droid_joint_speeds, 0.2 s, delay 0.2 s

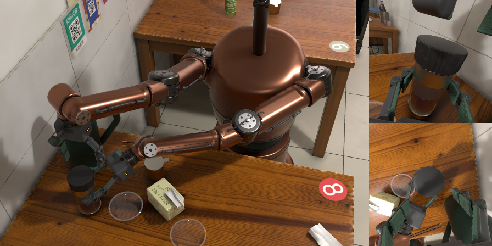R joints 132 28 105 32 -105 -109 146, 758 -473 970, 1 0 -100, 1 -100 0, 110. L joints 114 -10 -57 29 -146 29 41, 795 -480 843, 70 -65 -30, -68 -73 0, 77. Torso joints 118. Camera 1529 129 2045, -67 -21 -71, -27 96 -3

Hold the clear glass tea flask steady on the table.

[-0.01, 0.01, 0.01, -0.02, 0.00, 0.00, 0.01, 0.20, -0.03, 0.16, -0.20, 0.51, -0.18, 0.26, 0.45, 0.51, 0.001]
